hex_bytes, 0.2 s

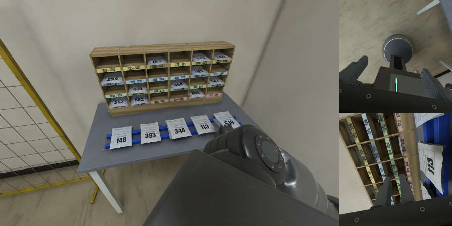R 244 504 545, -21 1 98, 0 100 -1, 17. L -274 112 -47, 0 100 0, 55 0 83, 110. Base. Head -57 39. Camera 1401, 0 63 78, 100 0 0

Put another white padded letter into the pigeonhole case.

7F88007B18058077F7D7B800800800800800800000800800800800800
